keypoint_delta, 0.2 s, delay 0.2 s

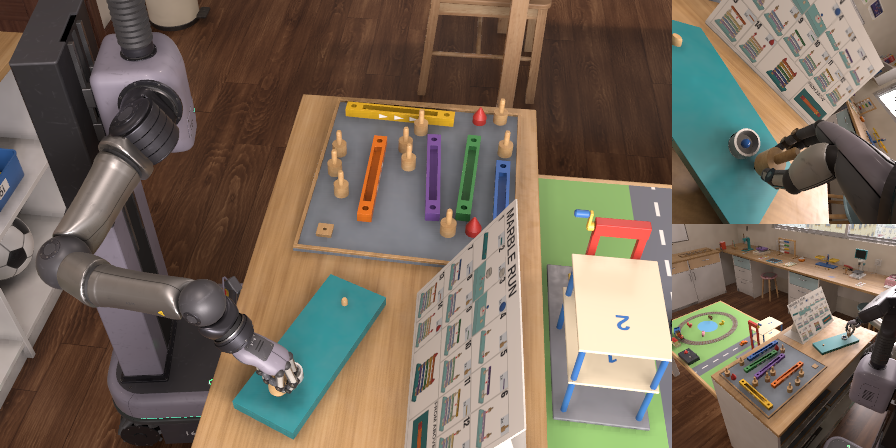R -135 1071 707, 0 100 1, 94 0 -35, 24, tips 15 21 105, 18 60 106, 3 56 106, -9 34 56. Base. Camera 1961, -2 71 70, 100 3 0

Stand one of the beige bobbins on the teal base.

R499511499515500495487500505t501518495i500492499m501492497 B500500500
